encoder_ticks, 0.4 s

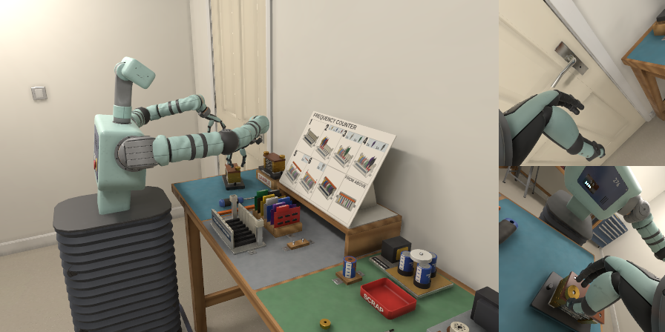R joints 97 20 -70 47 -103 128 29, 512 7 104, 0 0 -100, -91 41 0, 30, tips 13 18 104, 18 61 105, 3 61 105. L joints 47 82 -23 97 95 -81 49, 562 416 147, 0 0 -100, -100 0 0, 66, tips 13 0 104, 18 -78 105, 3 -79 106. Torso joints 212. Base. Camera -76 -1472 658, 38 86 -33, 91 -41 -2
3147,2278,1251,2586,871,3501,2379,30,13,18,104,18,61,105,3,61,105,2585,2977,1784,3151,3133,1123,2605,66,13,0,104,18,-78,105,3,-79,106,212,0,0,2048

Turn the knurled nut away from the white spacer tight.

3212,2192,1099,2434,850,3632,2043,30,13,17,104,18,60,105,3,61,105,2586,2976,1783,3151,3133,1122,2607,66,13,0,104,18,-78,105,3,-78,106,212,0,0,2048
